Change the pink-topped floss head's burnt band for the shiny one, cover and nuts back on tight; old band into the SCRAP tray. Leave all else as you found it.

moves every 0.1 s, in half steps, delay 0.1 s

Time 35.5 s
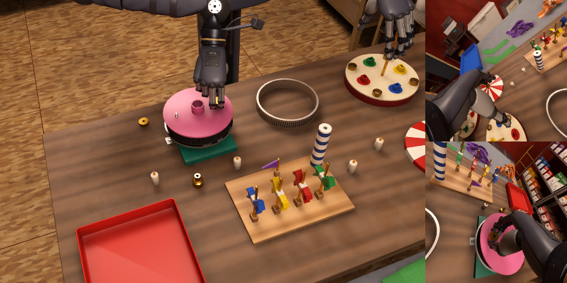C549 R500684444499600500496500400016t518532624i523565625m505560624r490541557l478542551e422625483 L591647452500600500464500593096t515512623i521394624m504394625r487393622l472396602e629633532

R504498500501446498500t496530487i498482494m500491496r499501499
R506498501500448500500e465510524
R506498501500456500500t491529487
R508498501501466498500
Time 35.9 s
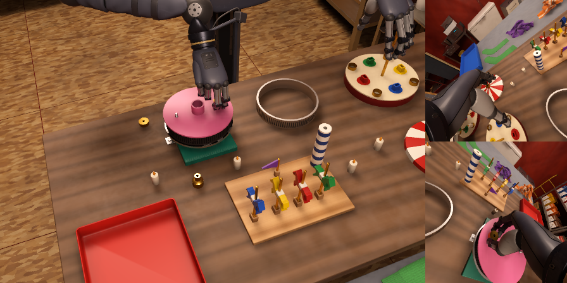C549 R500684444499600500533500406014t523533624i524565625m504558623r490542556l478542551e414629488 L591647452500600500464500593096t515512623i521394624m504394625r487393622l472396602e629633532

R508498501501480498500t489528487
hold
Rt489529486
hold
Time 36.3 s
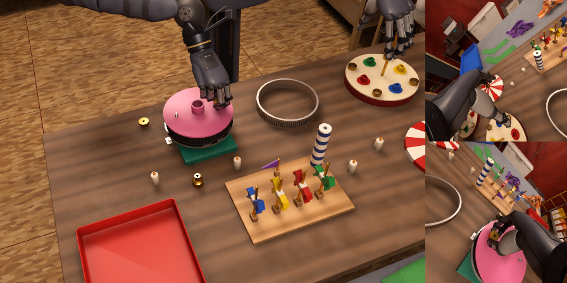C549 R500684444500600500547500412015t520533624i524565625m504560624r489543556l478542551e411630490 L591647452500600500464500593096t515512623i521394624m504394625r487393622l472396602e629633532

R500500500500500500500t496529487i497484494m502488494
Rt502528488i497487495m501485494
hold
Rt508527489
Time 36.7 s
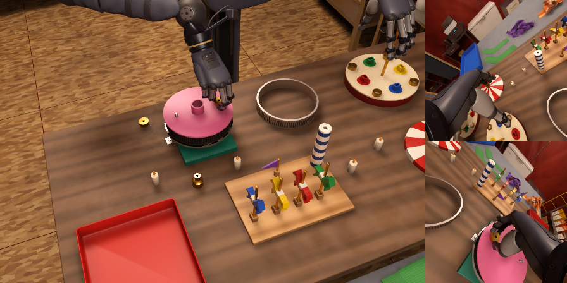C549 R501684444500600500548500412015t506533623i525562625m506564625r489543556l478542551e411630490 L591647452500600500464500593096t515512623i521394624m504394625r487393622l472396602e629633532

Rt507524491i497489496m500487495 L498500499
R496500498t503510497i499495498m500494498
Rt499500500i500501500m500501500
R498500499t499498500i500502500m500502500 L499500502
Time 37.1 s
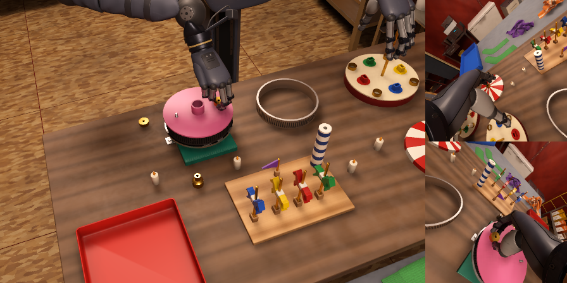C549 R501684444500600500548500412016t507533623i525563625m506564625r489543556l478542551e411630490 L591647452500600500464500593096t515512623i521394624m504394625r487393622l472396602e629633532

Rt499498500i500503500m500503500
Rt500497500i500503500m500504500
Rt503494500i500505500m500504500r500500503l501498502
Rt506494501i499504500m500501500r500499503l500499502
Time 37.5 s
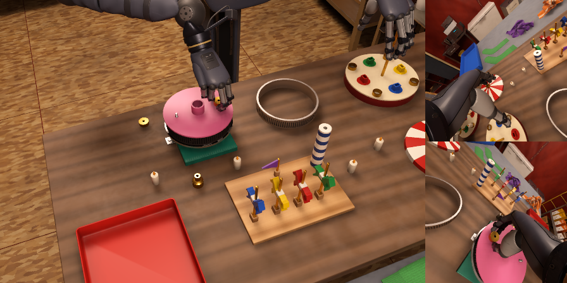C549 R500684444500600500548500412022t506530623i525566625m506568625r489543556l478542551e411630490 L591647452500600500464500593096t515512623i521394624m504394625r487393622l472396602e629633532

R501500498500502500500t506496501i499501500r500498507l501498505
R515498482500512500500t505498501r500499504l500499503
R529498465500526500500l501498503
R499498464500522500500t503501500m500501500r500500502l501499503 L503500499
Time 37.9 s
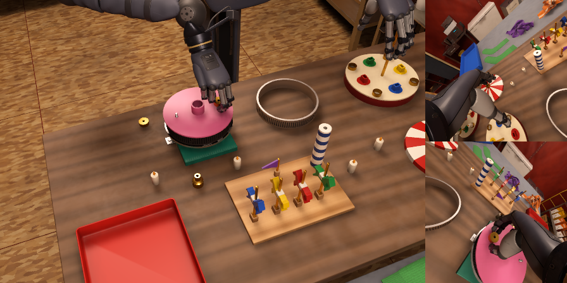C549 R501684442500600500544500410031t512523624i524569625m506569625r490541562l478540555e413630488 L591647452500600500464500593096t515512623i521394624m504394625r487393622l472396602e629633532

R452498474t505510499
R438500505t504516499i500501501r500500502
R456500544t502513499r500500502l500500501
R504498563t500502500l500500501e491494511
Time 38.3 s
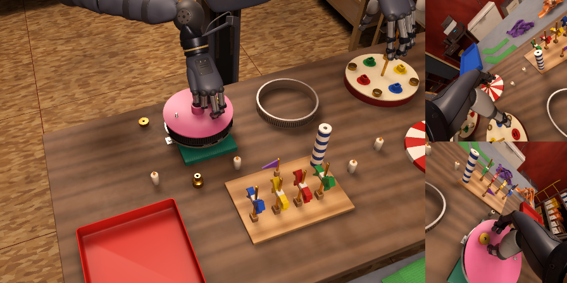C549 R495684439500600500535500406031t516523624i524569625m506570625r490541564l479539558e410631490 L591647452500600500464500593096t515512623i521394624m504394625r487393622l472396602e629633532

R553498561t499498500
R579500529r500500501l500501501
R581502499502498501500i501486498m500499500
R545502468i500491498
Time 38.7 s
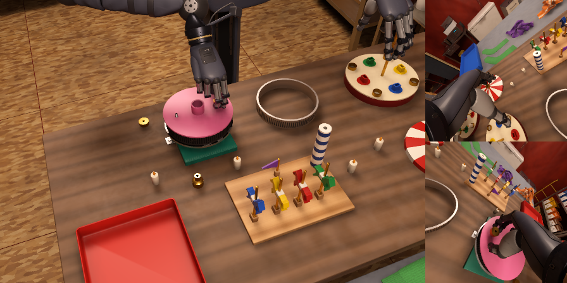C549 R501683447500600499534499406036t515525624i524575626m504577626r490541565l478539559e413629488 L590647451500600500464500593096t515512623i521394624m504394625r487393622l472396602e629633532

R493500438i500498499m501496499
R444500444i500501500m500499500
R419502470i500502501e443514542
R423502509t491503500 L496500498
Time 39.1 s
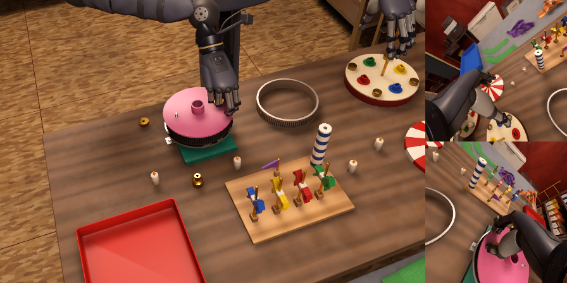C549 R504683439500600500535500407032t526521624i524568625m506569625r490541566l478539560e417629485 L592647452500600500464500593096t515512623i521394624m504394625r487393622l472396602e629633532

R451502541t485512499
R508502561t495505500 L495500496
R560500558t498501500 L504500502
R582498526
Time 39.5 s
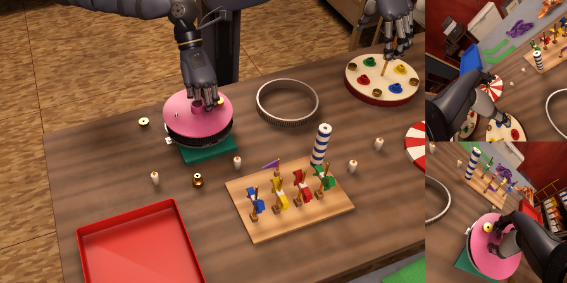C549 R494684445500600499534499406030t515525624i523571626m506569625r490541566l478539560e408631493 L590647452500600500464500593096t515512623i521394624m504394625r487393622l472396602e629633532

R583500496i501487498
R542502464i500492499e542488471 L507498508
R487500437i500498500m501497499e503498499
R439500446i500501500 L493500497
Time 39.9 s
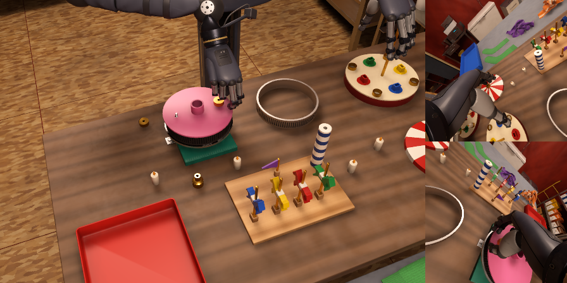C549 R508684444499600500535500406029t515525624i523568625m506570626r490541566l478539560e419628484 L592647453500600500464500593096t515512623i521394624m504394625r487393622l472396602e629633532

R417500476
R426502513t491504500i500501500 L496498498
R458502545t488511499m500501500 L495498498
R516502562t496504499
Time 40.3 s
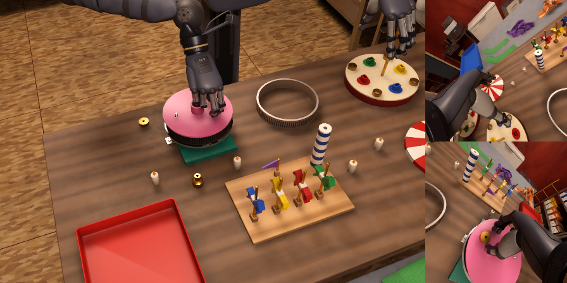C549 R495684440500600500535500406033t518521625i523569625m507569625r490541566l478539560e410631491 L591647453500600500464500593096t515512623i521394624m504394625r487393622l472396602e629633532

R565498556e541474468
R584498523t499500500
R581500491i501486499m500498500 L509502504
R536500459t501499500i500494499m501491498 L507500508
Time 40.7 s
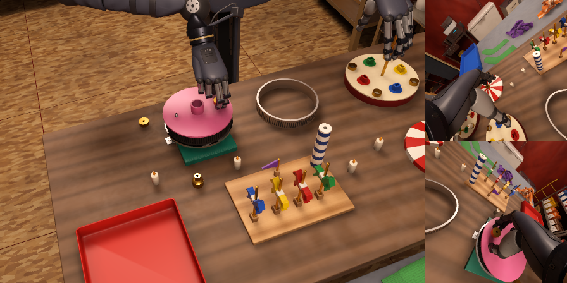C549 R502684447500600499534499406035t514525624i523573626m506577627r490541566l478539560e414628487 L590647451500600500464500593096t515512623i521394624m504394625r487393622l472396602e629633531

R479498435i500499500
R431502449m500499500
R414502481 L493498497
R428502518t489504500i500501500m500501500 L495498498
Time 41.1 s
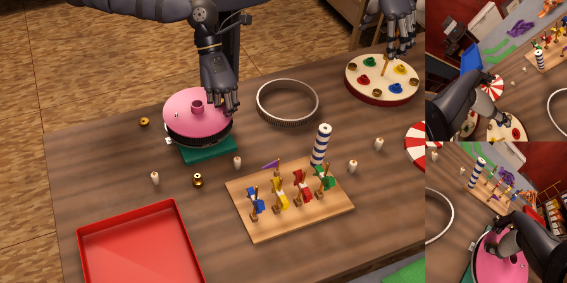C549 R503683439501600500535500406034t530520624i523568625m507569625r490541566l478539560e416629486 L592647453500600500464500593096t515512623i521394624m504394625r487393622l472396602e629633532

R465502548t489511499e463506534
R523502561t496504500
R569498551t497501500 L507502503
R586498519
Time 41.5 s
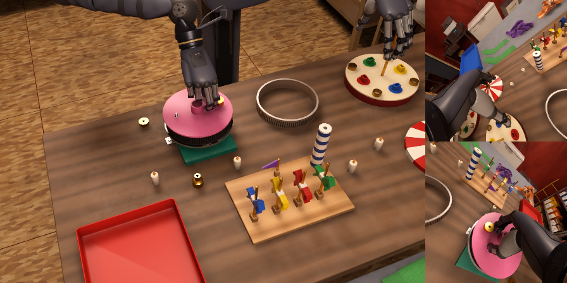C549 R494684446500600499534499406031t516525624i522572626m507569625r490541566l478539560e408631492 L590646452500600500464500593096t515512623i521394624m504394625r487393622l472396602e629633531

R578500487t500499500i501487499 L509500504
R527500455i501495499m501491499
R472498437i500499500m500498500e490504507
R429502453e455512532
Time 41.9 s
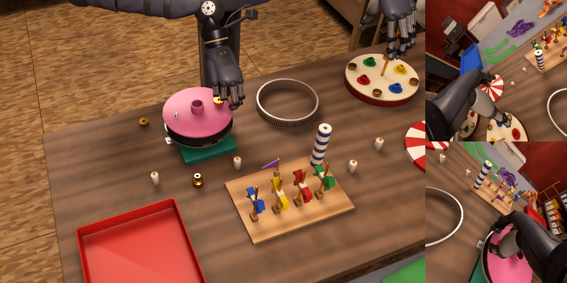C549 R508683443499600500535500406030t515524624i523568625m507570625r490541566l478539560e419628484 L592647453500600500464500593096t515512623i521394624m504394625r487393622l472396602e629633532

R414502485
R431502521t484506500 L496500498
R473502554t489510499
R529500562t498503499
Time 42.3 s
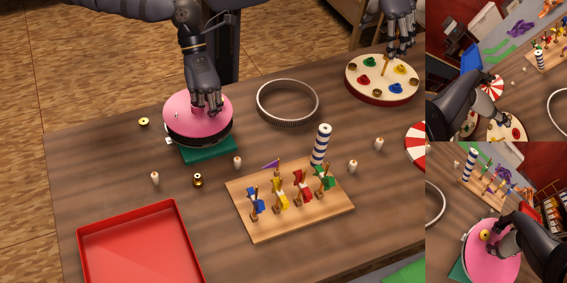C549 R494684440500600500535500406032t516522625i523569626m506569625r490541566l478539560e409631492 L591647452500600500464500593096t515512623i521394624m504394625r487393622l472396602e629633532

R573498546t501500500e549476461
R587500515e567468449
R575500484i502487498 L508500506
R521498453i501496499m501492498
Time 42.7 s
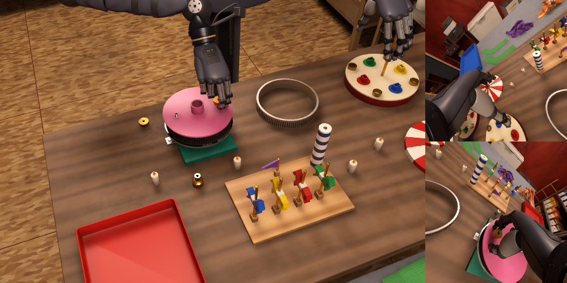C549 R503684447500600499534499406034t515524624i523572626m506576627r490541566l478539560e415628487 L590647451500600501464500593096t515512623i521394624m504394625r487393622l472396602e629633531

R465500436i501500500m500498500
R426502455i500501500
R415502490m500501500
R436502526t485507499 L496498498
